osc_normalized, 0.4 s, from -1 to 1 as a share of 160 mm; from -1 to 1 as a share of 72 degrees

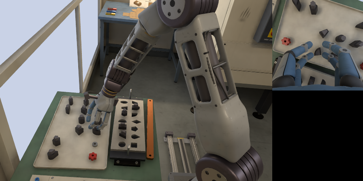R 681 -327 888, 35 13 -93, 35 -94 0, 25, tips 19 -21 146, 18 21 146, -18 21 147, -18 -20 147. Base. Camera 576 342 1518, -7 -83 -56, -100 1 10

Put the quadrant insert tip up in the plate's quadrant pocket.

[0.000, 0.000, -0.093, 0.000, 0.000, 0.000, 0.59, 0.000, 0.000, 0.000, 0.000, 0.000, 0.000, 0.000, -0.007, 0.000, 0.000, 0.000, 0.000, 0.000, 0.000, 0.000]
